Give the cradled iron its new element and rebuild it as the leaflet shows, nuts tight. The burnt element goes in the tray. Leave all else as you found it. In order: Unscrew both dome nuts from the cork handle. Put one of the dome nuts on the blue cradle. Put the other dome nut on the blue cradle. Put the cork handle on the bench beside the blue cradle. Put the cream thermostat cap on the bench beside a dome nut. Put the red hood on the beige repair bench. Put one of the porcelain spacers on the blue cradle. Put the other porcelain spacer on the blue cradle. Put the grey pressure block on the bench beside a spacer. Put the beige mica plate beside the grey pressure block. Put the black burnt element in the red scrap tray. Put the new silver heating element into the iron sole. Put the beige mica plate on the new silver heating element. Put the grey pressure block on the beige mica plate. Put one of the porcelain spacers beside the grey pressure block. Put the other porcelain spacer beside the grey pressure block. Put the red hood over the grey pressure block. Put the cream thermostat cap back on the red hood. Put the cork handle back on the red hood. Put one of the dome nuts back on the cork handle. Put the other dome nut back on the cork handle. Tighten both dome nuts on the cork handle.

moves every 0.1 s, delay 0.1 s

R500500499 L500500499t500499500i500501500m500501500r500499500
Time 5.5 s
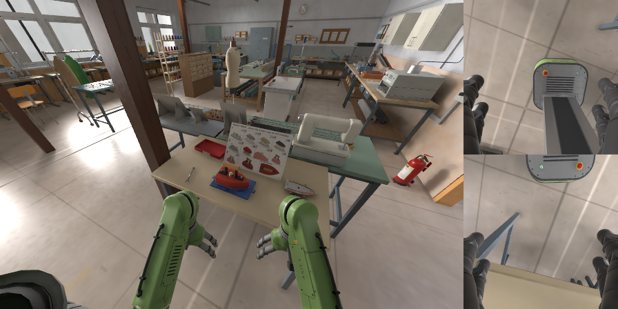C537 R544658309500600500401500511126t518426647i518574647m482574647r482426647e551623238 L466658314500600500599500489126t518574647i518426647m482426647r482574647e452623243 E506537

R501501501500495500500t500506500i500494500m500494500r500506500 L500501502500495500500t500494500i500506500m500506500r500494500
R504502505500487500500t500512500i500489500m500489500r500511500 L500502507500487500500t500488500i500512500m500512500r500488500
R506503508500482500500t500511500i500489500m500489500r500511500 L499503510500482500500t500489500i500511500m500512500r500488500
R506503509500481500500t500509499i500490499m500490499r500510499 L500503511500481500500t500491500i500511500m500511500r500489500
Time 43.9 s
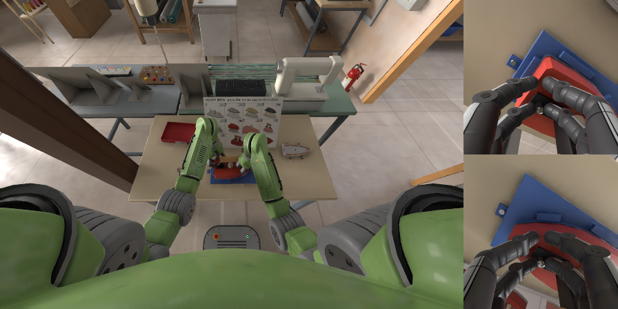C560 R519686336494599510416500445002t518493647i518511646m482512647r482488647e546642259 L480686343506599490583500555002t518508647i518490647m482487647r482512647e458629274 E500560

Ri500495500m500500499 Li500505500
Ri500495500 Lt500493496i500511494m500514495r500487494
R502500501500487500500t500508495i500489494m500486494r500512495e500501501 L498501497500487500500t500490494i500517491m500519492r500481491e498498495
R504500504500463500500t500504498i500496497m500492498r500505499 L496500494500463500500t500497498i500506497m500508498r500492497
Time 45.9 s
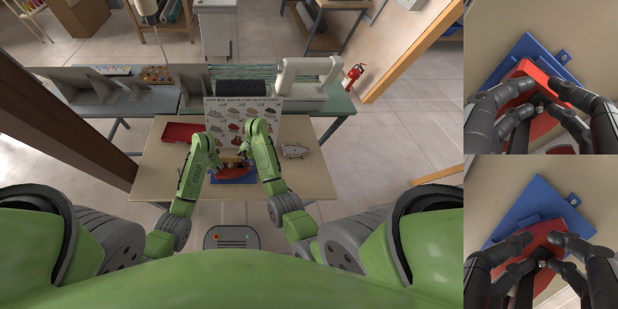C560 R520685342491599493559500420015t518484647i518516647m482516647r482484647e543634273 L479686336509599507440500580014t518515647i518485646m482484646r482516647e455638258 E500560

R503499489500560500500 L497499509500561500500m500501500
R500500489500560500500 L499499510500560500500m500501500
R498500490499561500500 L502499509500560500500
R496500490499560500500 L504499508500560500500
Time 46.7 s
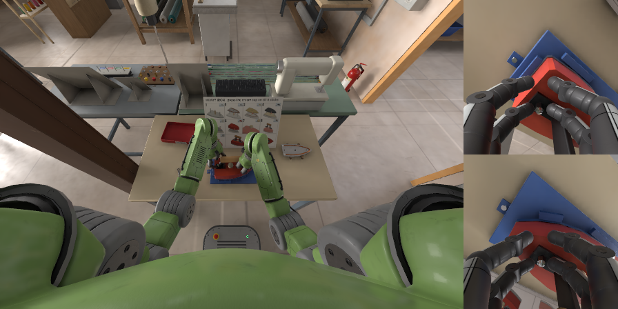C560 R519686336494599510419501441015t518484647i518516646m482516647r482484647e546643259 L480686343507599490581500559014t518515647i518485646m482485647r482516647e458629273 E500560

hold
R500500500
hold
Rt500506500i500495500m500495500r500505500 Lt500494500i500504500m500505500r500495500
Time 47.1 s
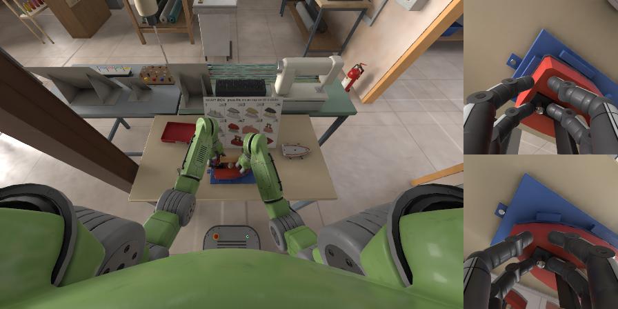C560 R519686336494599510417500445015t518484647i518516646m482516646r482484647e546643258 L480686343506599490584500555014t518515647i518485646m482485647r482516646e458628274 E500560

Rm500495500
Rt500506500m500495500r500505500 Lt500494500i500504500m500505500r500495500
Rt500506500i500495500m500494500 Lt500494500i500505500m500500499r500494500
Rt500506499i500495500m500494499r500501499 Lt500495500r500494500
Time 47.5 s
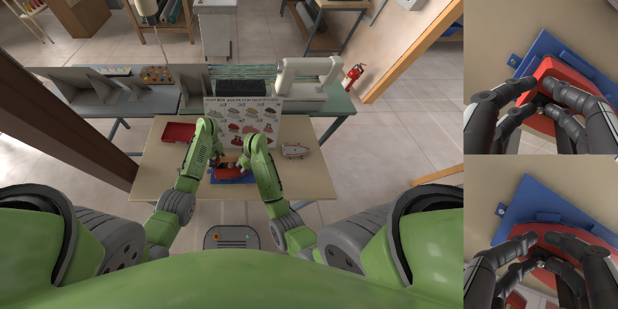C560 R519686336494599510417500445004t518491647i518511646m482514647r482487647e546643259 L480686343506599490583500555004t518509647i518489646m482487647r482513647e458628274 E500560

Ri500495500m500493499 Li500505500r500499499
R502500501499487500500t500501500i500497500m500498499r500502499 L498501497500487500500i500505500r500500499
R504500504500464500500t500508496i500488494m500486494r500514495 L495501494500463500500t500495498i500505498m500505499r500493497
R505500507500447500500t500504498i500495497m500494497r500507498 L494500492501446501500t500485492i500519490m500519492r500478490
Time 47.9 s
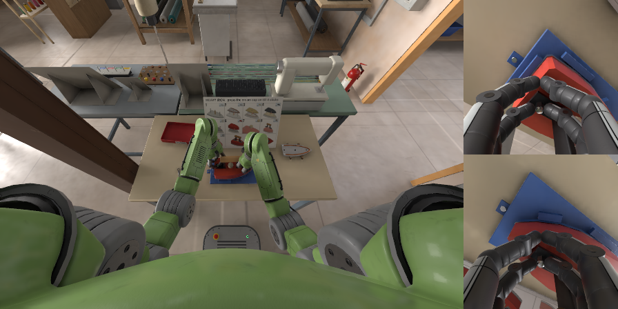C560 R519686336492599508426500433000t518494647i518508647m482511647r482487647e545643259 L480686342508599491574500567000t518506647i518492647m482486646r482512647e458629273 E500560

R505500508500440500500t500507497i500491496m500489496r500511496 L494500490500440501500t500483490i500522487m500522489r500474488
R503499509501439500500t500503499i500497498m500494498r500505498 L496500489500440500500t500489494i500514492m500514494r500482493
R501499509501440500500r500505498 L499500489500440500500t500497498i500503498m500503499r500493498
R499500509501440499500 L502500489500439500500t500498498i500502498m500503499r500495498
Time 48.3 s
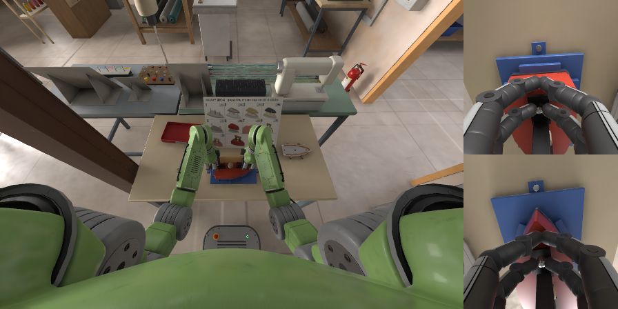C560 R520686340488599499503500400000t518495647i518508646m482512647r482489646e545639265 L478686339511599501497500600000t518503646i518493646m482488646r482509646e455635265 E500560

R497500509501439500500t500502498 L504500490500439500500t500499499i500503499m500503499r500494498
R496499507500446500500 L505500491499447500500t500498499i500503499
R496500505501460500500 L505500494499461500500
R497500503501475500500t500501499i500498499m500494498r500505498 L504500496500475500500t500499499i500502499r500495498
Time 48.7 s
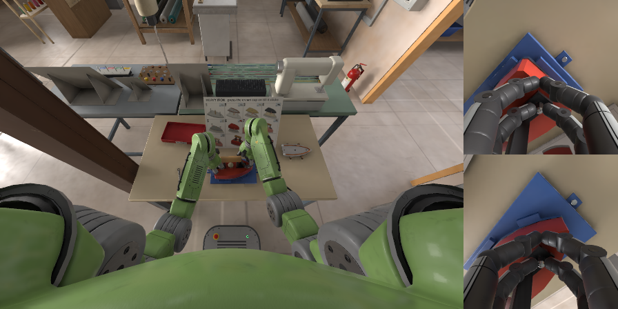C560 R519686343493599491575499434000t518495646i518508646m482512647r482489647e543634274 L479686336507599509425500566000t518505646i518491646m482487646r482510647e455639258 E500560

R499499500t500496500i500502500m500498499r500501499 Lt500504500i500498500m500501500r500499499
Rt500491501i500507501m500502499r500497500 L501499499t500510500i500493500m500498500r500504499
Rt500491501i500507501m500504500r500496500 Lt500511501i500492501m500497501r500505500
R502498498500514500500m500504500r500496501 L499499501500514500500r500505500
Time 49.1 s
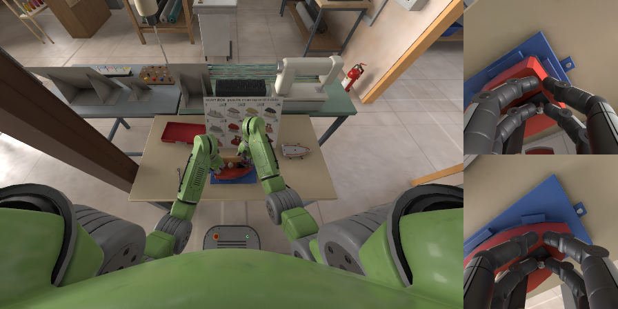C560 R519686344494599490584500446007t518489646i518511646m482513647r482487646e542632275 L480686335506599510416500554007t518511646i518488646m482487646r482512646e454640256 E500560

R505498494500538500500i500503500r500497500 L496498504500538500500m500497500
R506499491500555500500m500501500r500499500 L494498507500555500500i500499500m500498500r500501500
R504499490500559500500 L496498508500559500500m500499500
R503500489500560500500 L498499508500560500500t500499500i500501500
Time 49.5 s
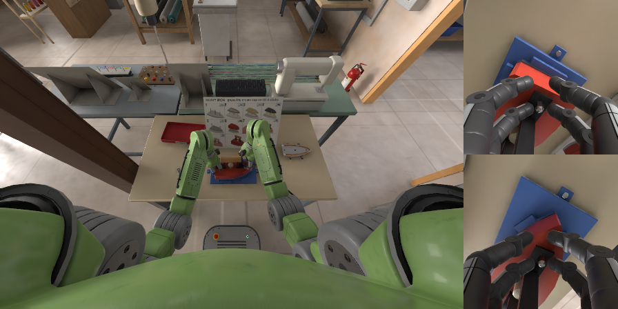C560 R520685341490599496540500409015t518485647i518515647m482516647r482484646e544636271 L478686337510599504460500591017t518517647i518484647m482484647r482516647e455638259 E500560

R501500489500561500500 L499500509500561500500m500501500
R498500489500561500500 L502499509500561500500
R495500490500560500500 L504499509500560500500
R495501492499552500500 L505500506501552500500
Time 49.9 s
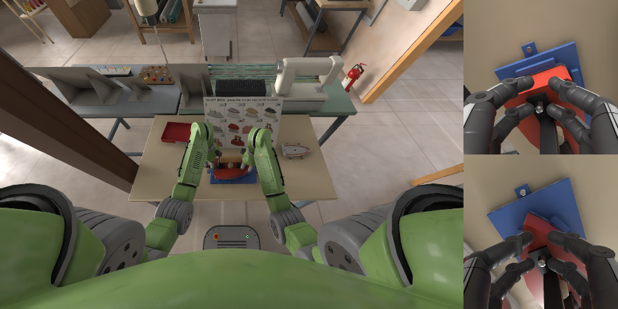C560 R520685338490599506454501411015t518485647i518516647m482516647r482484646e545641262 L479686341510599494546501589015t518516647i518484647m482484647r482516647e456633268 E500560

R496501495499539500500 L504500504501539500500
R497500497500524500500 L502500502501524500500
R498500498500510500500 L501500500500511500500
hold
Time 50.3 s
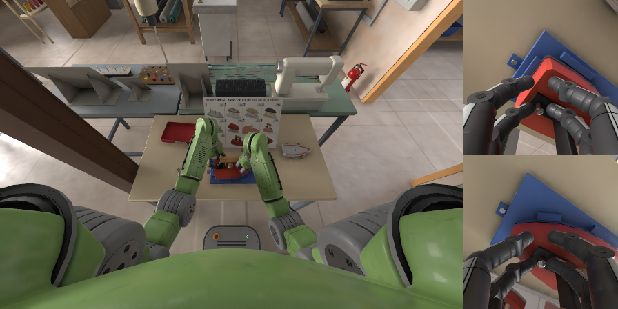C560 R519686336494599510417500444015t518485647i518516647m482516647r482484646e545643259 L480686343506599490583500555015t518516647i518485647m482485647r482516646e458629274 E500560

R500500499
Rm500499500
hold
L500500498
Rt500505500i500495500m500494500r500505500 Lt500495500i500505500m500505500r500495500
hold
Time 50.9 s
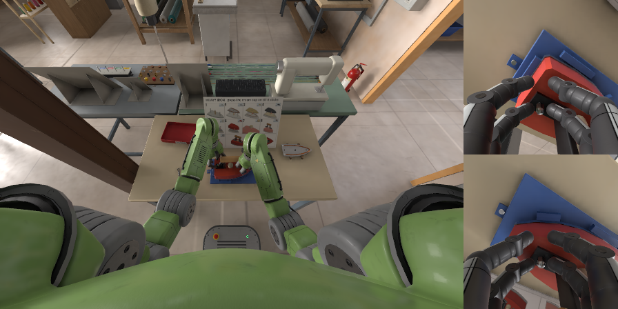C560 R519686336494599509417500444015t518485647i518515647m482516647r482485646e545643259 L480686343506599490584500555015t518515647i518485647m482485647r482515646e458629274 E500560

Rt500505500i500495500r500505500 L500500498t500494500i500506500m500505500
R500500500500501500500t500505500i500495500m500493499r500500499 Lt500494500i500506500m500501500r500494500
Rt500505500i500495500m500498500r500500499 Lt500495500i500506500r500494500
Rt500505500i500495500m500499499 Li500503499m500502499r500498499
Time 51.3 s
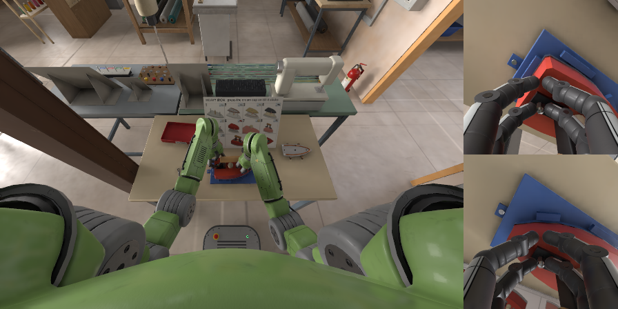C560 R519686336494599509417500445001t518492647i518509647m482512647r482487647e545643259 L480686343506599490584500555000t518508647i518492647m482488647r482512647e458629274 E500560

R502500501500487500500t500503498i500496498m500494497r500505498 L499501497500487500500t500493496i500512494m500514494r500487494
R505500504500463500500t500512493i500482490m500478490r500519492 L496501494500463500500t500482489i500527483m500530484r500472484
R506500507500446500500t500516491i500476486m500473486r500525488 L494500491500446500500t500479486i500531479m500534479r500468480
R505499508501441500500t500508496i500487493m500483493r500514494 L495499490500440500500t500486492i500521487m500525487r500477487
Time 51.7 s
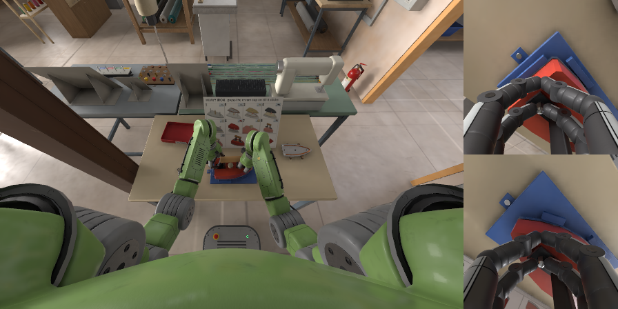C560 R520686337491599506441500419000t518495646i518506646m482510646r482489646e546642260 L479686341509599493559500580000t518505645i518495645m482490646r482510646e457631271 E500560

R503499509501440500500t500500499i500498499m500494498r500503499 L498499489500440500500t500494496i500511494m500514493r500486493
R502499509501439500500i500499499 L500499489500440500500t500502500i500500499m500504499r500496499
R499499509500440500500t500500499 L502499489500440500500
R497500509500440500500 L505500490500439500500r500495498
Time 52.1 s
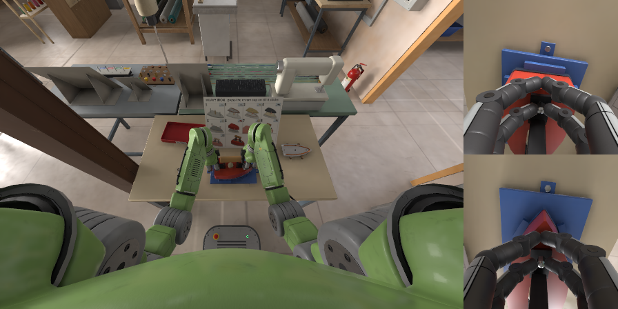C560 R520686341489599497526500403000t518493645i518507646m482511647r482488646e545638268 L478686337511599503475500597000t518507645i518494645m482490646r482512647e455637262 E500560

R496499507501447500500 L505500492499447500500i500501500
R496499505501460500500t500502500 L504500494499460500500t500488494i500517491m500522489r500477489
R497499502501476500500t500501500i500499500m500494498r500503499 L503500497500476500500t500490494i500515492m500520490r500480490
R499499500501490500500t500497501i500503501m500498499r500501500 L502500498500490500500t500499498i500504497m500510495r500490495
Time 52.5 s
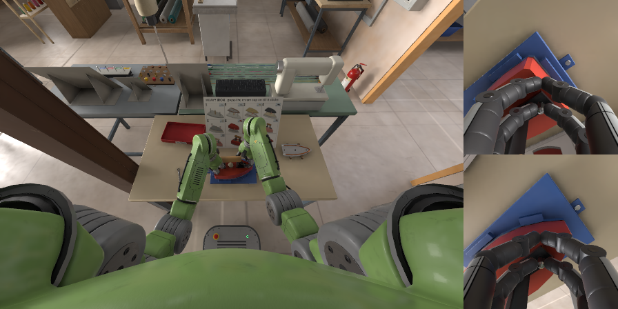C560 R519686343494599490581500442000t518493646i518507645m482511647r482488646e542633275 L480686335507599509419500558000t518506645i518495644m482490646r482511646e454640257 E500560

Rt500492501i500508501m500503500r500497501 Lt500509501i500492501m500499499r500501499
R500499499t500492501i500508501m500504500r500497501 L500498499t500512502i500487503m500494500r500505500
R502499498500514500500m500504499r500497500 L498498501500514500500t500509502e500495503
R505498495500538500500m500502500 L495498504500538500500i500493502m500495501r500504501
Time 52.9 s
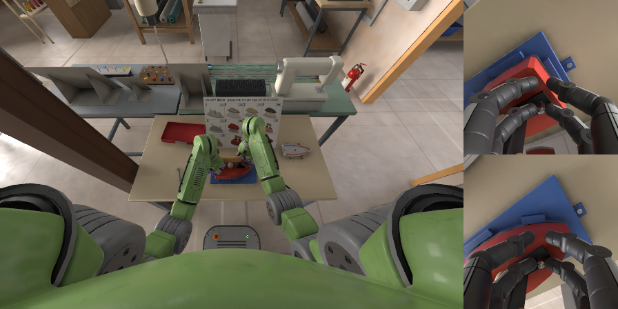C560 R519686344494599491583500444012t518486647i518514647m482514647r482486647e542633275 L480686335506599509417500556013t518515646i518487646m482487646r482514646e454641256 E500560

R506499491500555500500 L495499506500554500500i500498500m500498500r500501500
R504500489500560501500 L496499508500560500500t500499500
R502499489500560500500 L497499509500560500500i500501500
R501500489499560500500 L499499509500561500500
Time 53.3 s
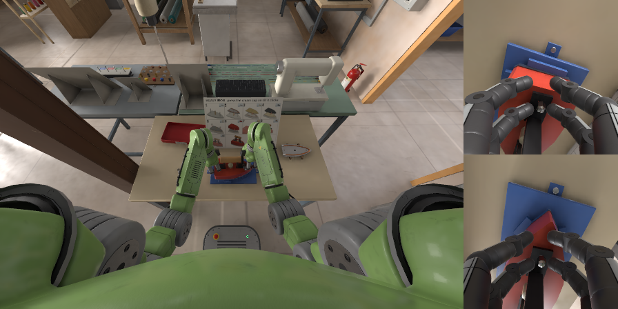C560 R521686341489599499519501402015t518485647i518515647m482516647r482484647e544638269 L478686338511599502481501598018t518517646i518483647m482484646r482516646e455638261 E500560

R498500490499560500500 L502499509501560500500
R496500491500560500500 L504499509501560500500
R495500491500553500500 L505500506500553500500t500499501i500501500
R496501493500540500500 L505500503500540500500
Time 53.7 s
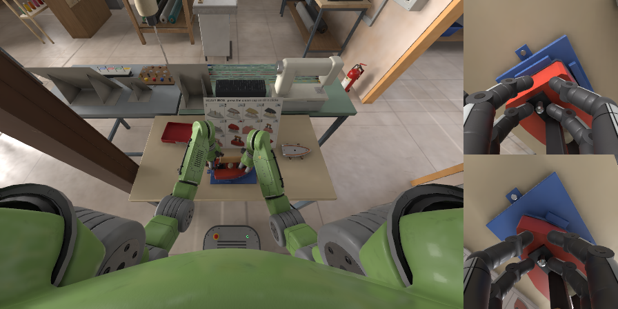C560 R520686337492599507437500423015t518485647i518515647m482516647r482484647e546642261 L479686341509599492563501577017t518516646i518484647m482484646r482515646e457632270 E500560

R497501496500524500500 L503500501501524500500t500499500
R498500498500510500500 L501500500501510500500
hold
hold
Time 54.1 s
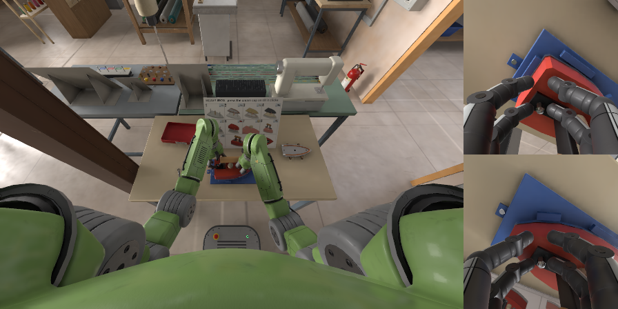C560 R519686336494599510417501445015t518485647i518515647m482515647r482484647e546643258 L480687342506599490583500555015t518515647i518484647m482484646r482516646e458630273 E500560

Rt500504500i500497500m500497500r500503500 Lt500497500i500503500m500502501r500498501
Rt500506500i500494500m500495500r500505500 Lt500495500i500505500m500504500r500496500
Rt500506500m500494500 Lt500495500i500505500m500504500r500495500
Rt500506500i500494500m500494500r500505500 Lt500495500i500506500m500505500r500494500
Rt500506500i500494500m500493500r500500499 Lt500495500i500506500m500505500r500494500
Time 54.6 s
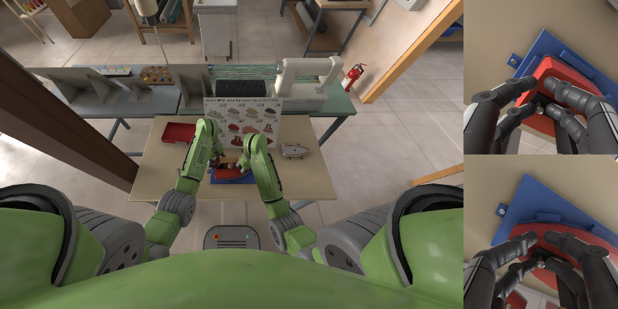C560 R519686336494599510417501445004t518491647i518510647m482513647r482488647e545643259 L480686342506599491583500555005t518510647i518489647m482487647r482514647e458630273 E500560

Rt500503500i500497500m500497499r500502500 Lt500495500i500506500m500500499r500493499
R501501500500497500500t500507496i500488494m500485493r500514494 L499501498500497500500t500496500m500500499r500492499
R503501503500476500500t500518489i500473483m500470482r500530484 L497500496500476500500t500499500i500502499m500503499r500497499
R505500506500453500500t500521486i500469479m500465478r500534479 L494500492500453500500t500496498i500506497m500508498r500493497
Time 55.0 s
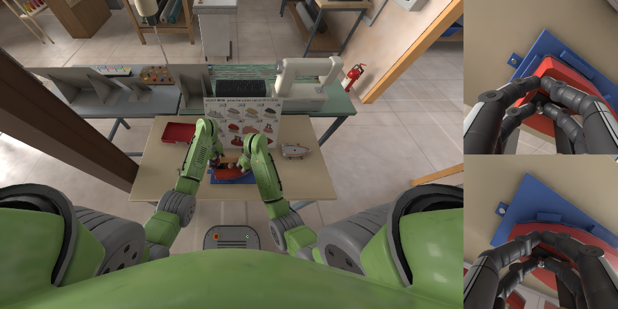C560 R519686336493599509420500440000t518495646i518506646m482511647r482489647e546643259 L480686342507599491580500560000t518506647i518493648m482487647r482511648e458630274 E500560

R505499508500442500500t500514492i500478487m500475486r500524487 L494500490500441500500
R504499509500440500500t500506496i500489494m500484493r500514494 L495500490500440500500i500506497
R501499510500439500500t500498500i500500499m500494498r500504499 L497500490500440500500t500497498
R499499510501440500500m500494498 L500500489500440500500
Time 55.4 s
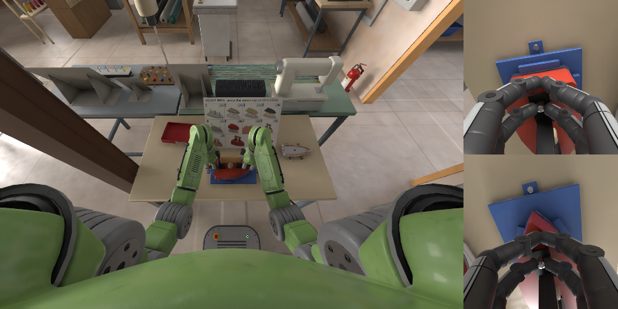C560 R520687339488599500492499400000t518495645i518506646m482511647r482490646e545640265 L478686339512599499508500600000t518506647i518493647m482489647r482512648e455635266 E500560

R497499509501440500500 L503500489500439500500
R496499508501442500500r500505498 L504500490499442500500
R495499505501453500500t500512493i500482490m500476488r500521489 L504500493499453500500
R496499503501468500500t500518489i500475484m500468482r500529483 L504500495500467500500t500497499i500505498
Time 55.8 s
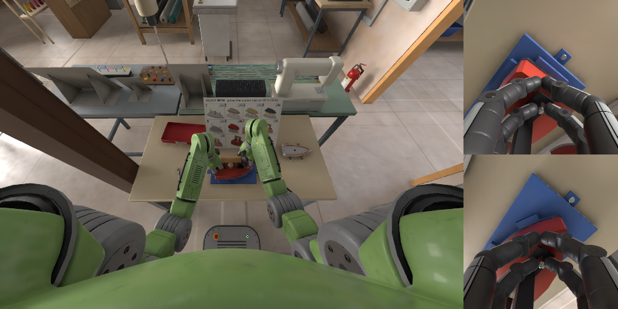C560 R519686343492599492571500429000t518493646i518507645m482512647r482489647e543635273 L479686335508599508430500571000t518506646i518494647m482489647r482512647e454640258 E500560

R498499501501483500500t500510494i500484491m500477488r500522489 L502500497500483500500t500500499i500501499m500503499r500496498
Rt500497499i500500499m500492496r500506497 Lt500506500i500495500m500499500r500501499
R500498499500500500500t500488502i500512503m500504500r500496501 L500499499t500509500i500491500m500496500r500504499
R501498499500505500500t500488502i500514503m500505500r500494501 L500498500500505500500i500491501m500496500r500504500
